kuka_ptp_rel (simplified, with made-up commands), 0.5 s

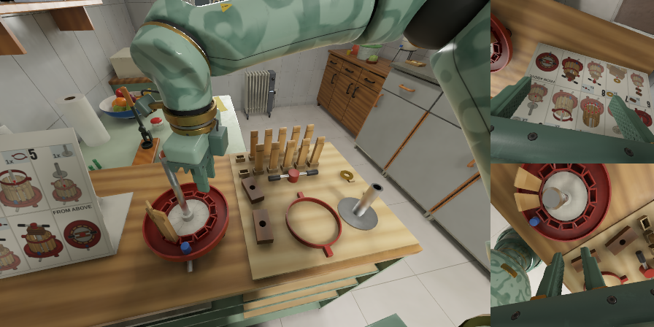R joints 133 14 -105 105 -88 92 -9, 411 -12 1062, 2 0 -100, 90 -43 2, 25. L joints 153 76 -109 121 158 -131 94, 382 356 1142, 17 0 -99, 0 100 0, 110. Torso joints 279. Base. Head -16 43. Camera 170 -22 1318, 70 -20 -69, -27 -96 0

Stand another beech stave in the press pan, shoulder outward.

R: PTP_REL {A1 -0.23, A2 13.25, A3 -8.41, A4 -6.67, A5 -3.02, A6 3.34, A7 -35.62}
R: GRIP(27.9)
